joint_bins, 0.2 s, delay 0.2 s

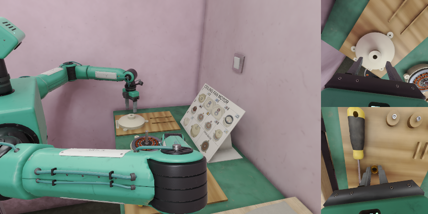R joints 104 43 -122 109 -87 65 -117, 544 -219 26, 0 1 -100, 0 100 1, 22. L joints 91 59 -91 96 -89 90 -128, 603 372 113, -1 0 -100, 26 -97 0, 70. Torso joints 624. Base. Camera 207 -744 651, 43 80 -41, 88 -47 2

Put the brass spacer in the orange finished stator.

129 110 137 122 136 133 138 29 128 128 128 128 128 128 128 162 128 128 128 128
